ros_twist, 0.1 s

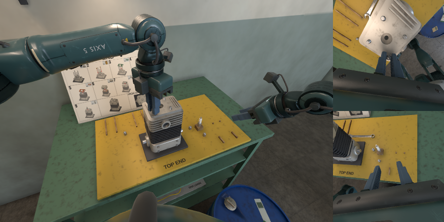R 451 -315 169, 58 33 -74, 50 -87 0, 40. L 449 -12 230, 0 0 -100, -78 -63 0, 12. Base. Head -7 41. Camera 113 -10 513, 75 -9 -66, -12 -99 0

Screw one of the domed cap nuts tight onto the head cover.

right_twist: {linear: {x: 0.000, y: 0.000, z: 0.000}, angular: {x: 0.00, y: 0.00, z: 0.00}}
right_gripper: {position: 0.040}
left_twist: {linear: {x: 0.000, y: 0.000, z: 0.000}, angular: {x: 0.01, y: 0.04, z: -2.00}}
left_gripper: {position: 0.007}
cmd_vel: {linear: {x: 0.000, y: 0.000}, angular: {z: 0.00}}
head: {pan: 0.00, tilt: 0.00}
